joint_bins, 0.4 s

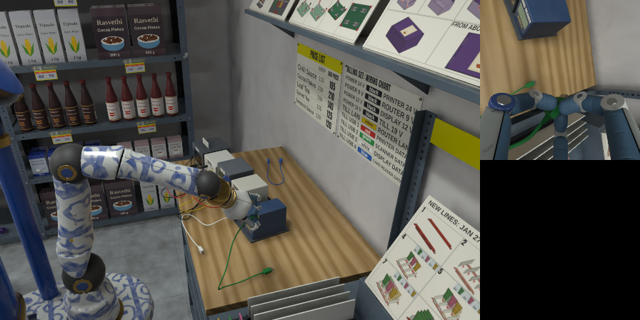R joints 10 0 -7 112 39 36 1, 560 -57 1099, 65 19 -73, 59 -73 34, 7, tips 0 -13 133, 6 4 129, -12 8 133. Torso joints 477. Base. Camera 119 -898 1790, 38 80 -46, 90 -43 -2

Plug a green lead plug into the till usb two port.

129 129 127 159 164 126 65 0 128 128 128 128 128 128 128 128 128 128 128 128 128
